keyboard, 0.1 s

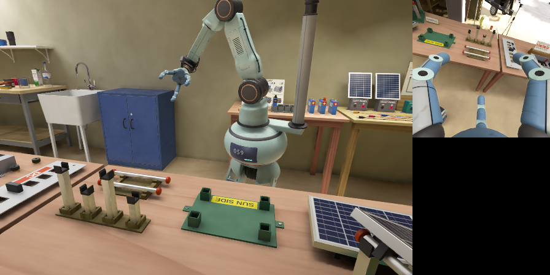R -153 107 1056, -24 41 -88, -90 24 36, 125, tips 0 -70 147, 61 35 147, -61 35 147. Base. Camera 416, 0 32 95, 100 -1 0

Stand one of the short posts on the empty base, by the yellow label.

> d2 f6 s20 i3 e2 l1 x16 thumb 0 1 1 index -2 -1 1 middle 3 -1 1
